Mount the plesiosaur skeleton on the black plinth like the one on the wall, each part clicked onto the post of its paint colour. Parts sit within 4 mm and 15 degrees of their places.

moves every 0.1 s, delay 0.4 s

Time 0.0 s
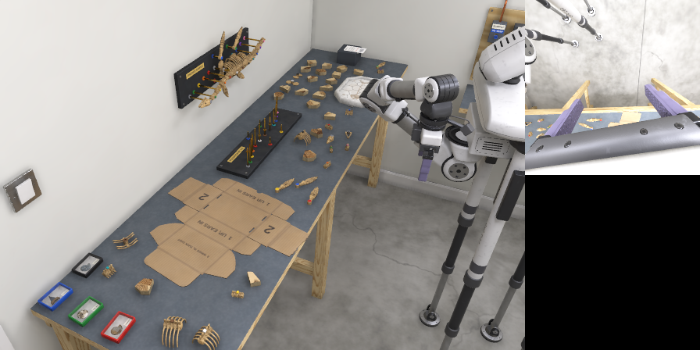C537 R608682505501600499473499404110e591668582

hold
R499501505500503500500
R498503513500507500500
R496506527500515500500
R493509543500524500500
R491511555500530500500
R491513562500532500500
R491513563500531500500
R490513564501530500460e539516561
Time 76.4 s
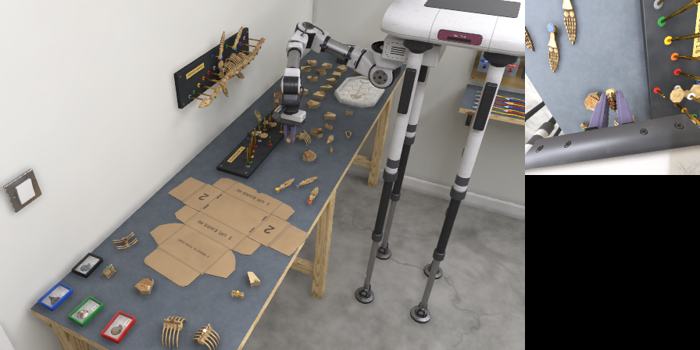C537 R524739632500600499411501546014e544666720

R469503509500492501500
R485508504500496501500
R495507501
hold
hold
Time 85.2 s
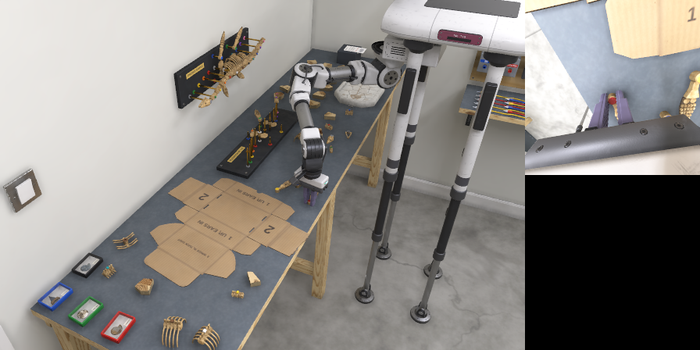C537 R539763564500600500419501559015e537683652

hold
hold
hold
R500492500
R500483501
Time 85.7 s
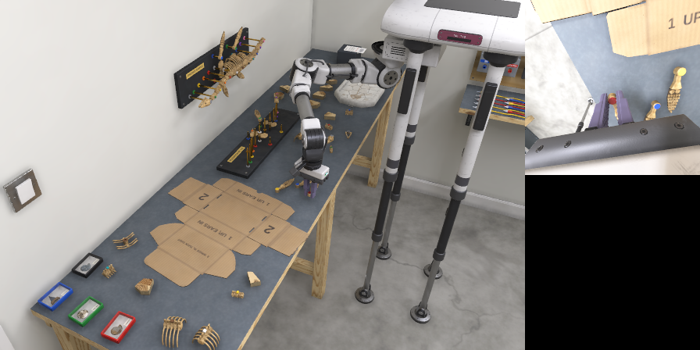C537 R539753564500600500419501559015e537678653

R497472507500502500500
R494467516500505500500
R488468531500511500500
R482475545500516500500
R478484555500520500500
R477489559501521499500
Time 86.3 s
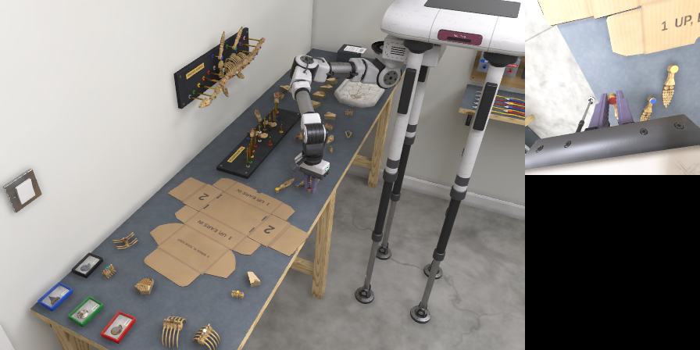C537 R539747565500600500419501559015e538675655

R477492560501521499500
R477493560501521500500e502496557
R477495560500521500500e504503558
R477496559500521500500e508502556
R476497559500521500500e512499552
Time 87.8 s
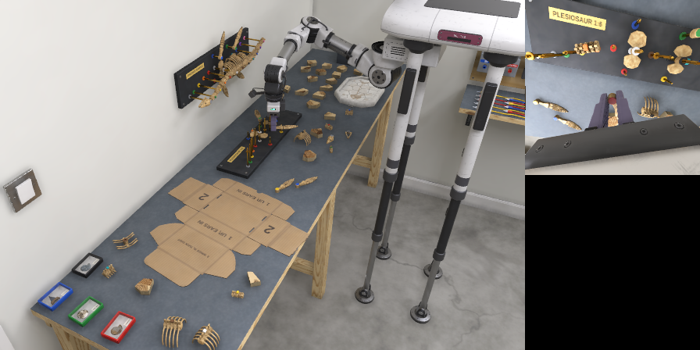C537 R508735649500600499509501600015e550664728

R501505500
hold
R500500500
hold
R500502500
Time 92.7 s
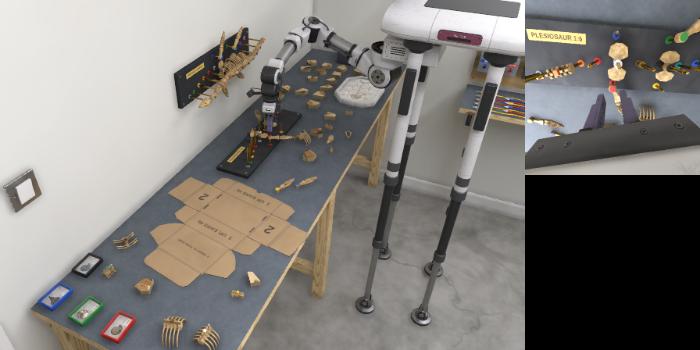C537 R506739655499600500517500599026e551665731

B491527501
B489530500
B488533500
B487537500
B486539501
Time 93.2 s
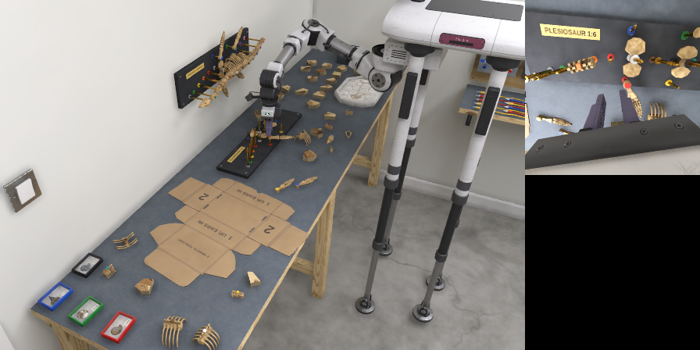C537 R504739646499600500517500599026e550665722

B485541501
B485543501
B485545500
B484546500
B483546500
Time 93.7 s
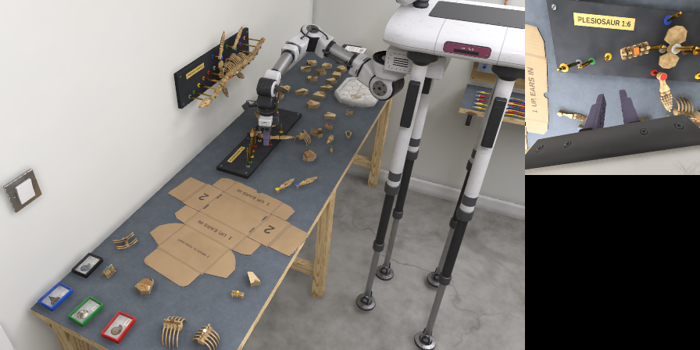C537 R502740627499600500517500599026e547665703

B483547501
B483547501
B483547501
B484546500
B484546500
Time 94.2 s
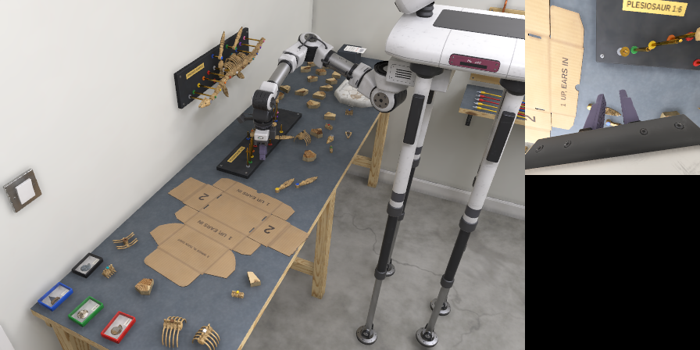C537 R499740605499600500517500599026e544665679

B484544500
B485543501
B486540501
B487538501
B487535500
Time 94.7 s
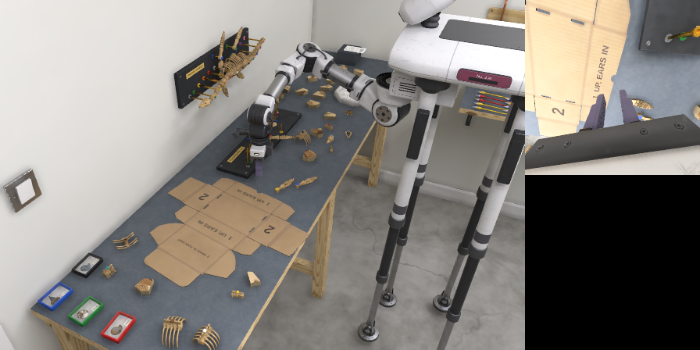C537 R495739577499600500516500599026e540665654

B488533500
B489530500
B491526501
B492522500
B494518500
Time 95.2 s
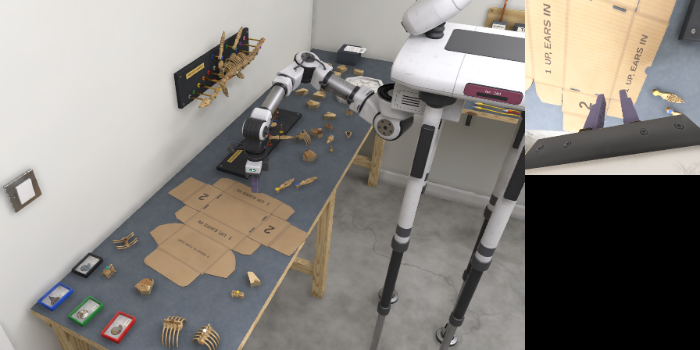C537 R492740556499600500516500599026e537665632

B495515500
B496511501
B497507500
hold
hold
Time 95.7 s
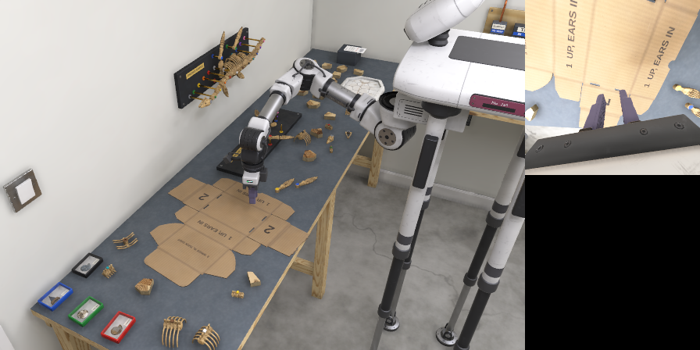C537 R490740542499600500516500599026e535665619

hold
hold
hold
R504500508
R510501518
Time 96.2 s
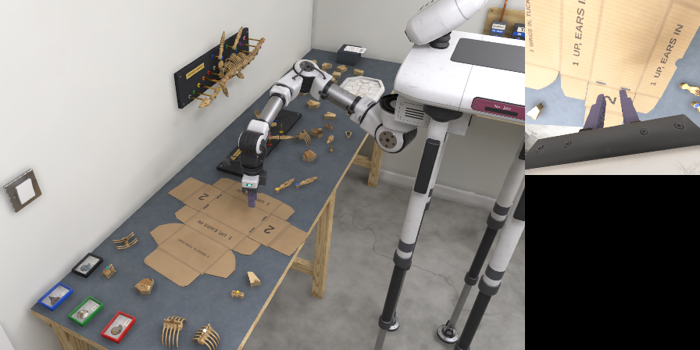C537 R490739538499600500516500599026e535665615

R519502534500501500500
R526503547
R531503556
R533504559500501499500
R534504560
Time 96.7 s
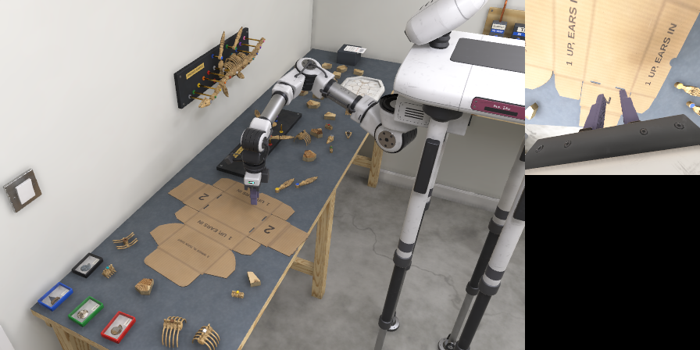C537 R492740543499600500516500599026e537664618

R534504560500501500500
R534504560500501500500
R534504560
R534504560500501499500e569506522
R533504560
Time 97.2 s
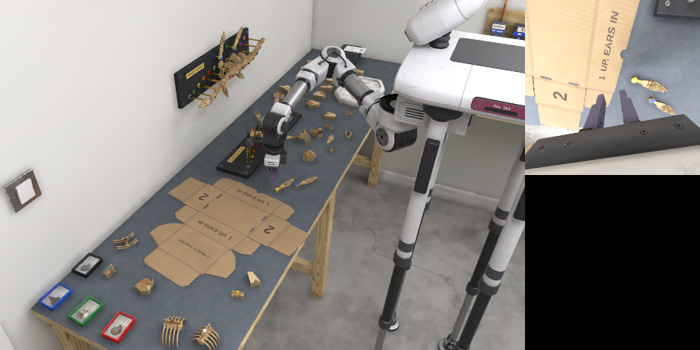C537 R509742572499600500518500598026e561662639

R533504560
R533504560500501500515
R534504560
R534504560501502499500
R533504560
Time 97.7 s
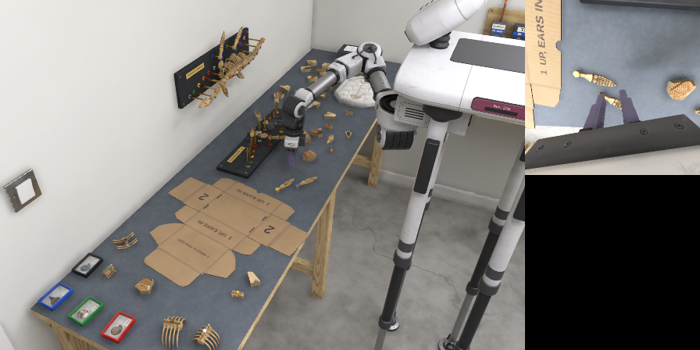C537 R527744603499600499519501598026e596664652

R533504560
R533504560500501500500
R534504560
R534504560500501500500
R533504560e527511490
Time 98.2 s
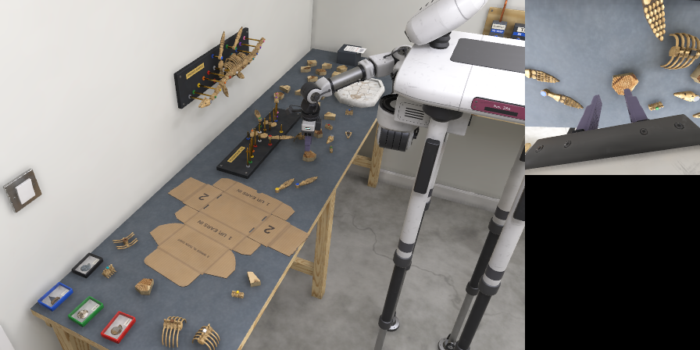C537 R545746633499600500521500598041e629666650

R533504560501501500500e521511492
R533504560e516511494
R534504560500501499500
R533504560500501499500
R533504560
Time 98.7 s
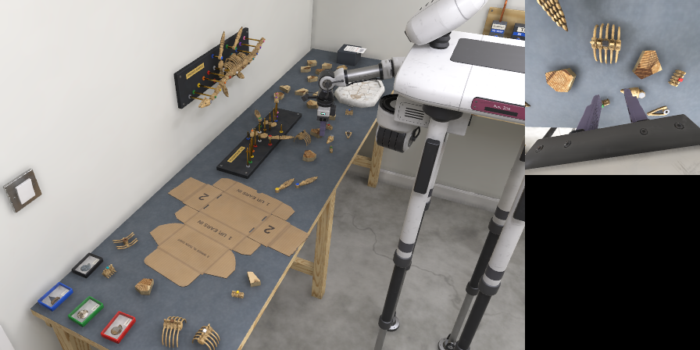C537 R563748664499600499523501597041e648670643

R533503560501501500500
R533503561
R532504560501501500500
R531504558501501500500
R529503554
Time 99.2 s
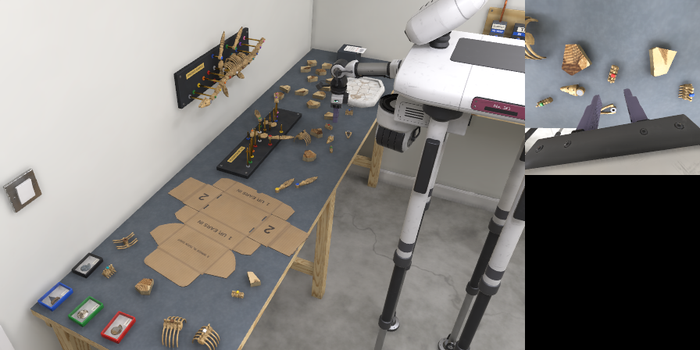C537 R581750694499600499524501597041e653676642

R521502541
R513502527501501499500
R505501513
hold
hold
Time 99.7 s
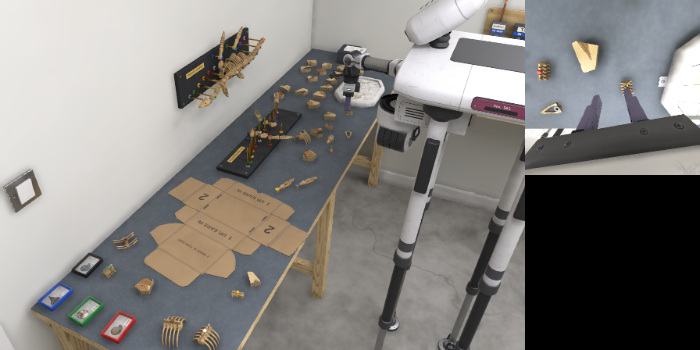C537 R598751723499600500526501597041e647682646

hold
hold
R501507500
R501514499
R501520499
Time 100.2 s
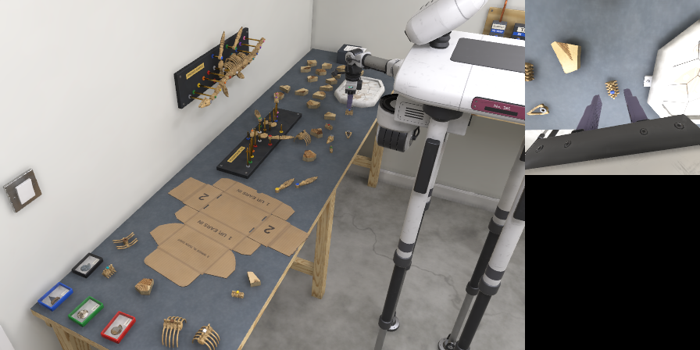C537 R600752727499600500526500596041e643684648

R500520500
R500518500
R500515500
R500511500
R500507500
hold
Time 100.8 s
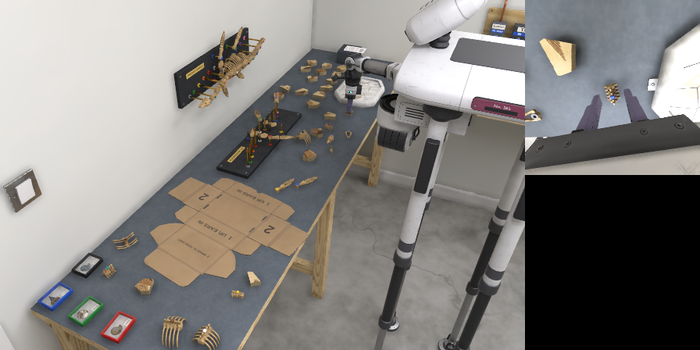C537 R601759727500600500526500596041e643687648

R500501500500500500460
hold
hold
hold
hold
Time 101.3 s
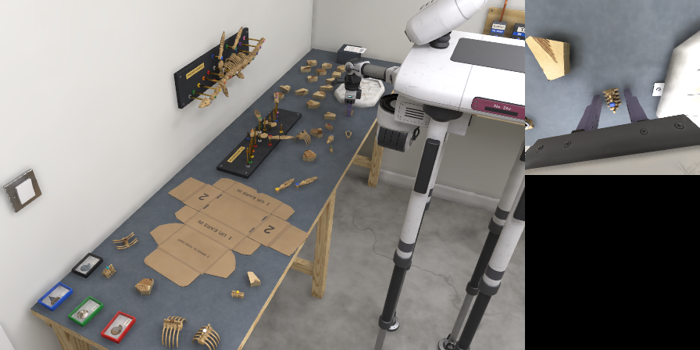C537 R601763727499600500527500596041e643689649

hold
R500500500
R500492500
R500482500
R500475500
R500477500
R500485500
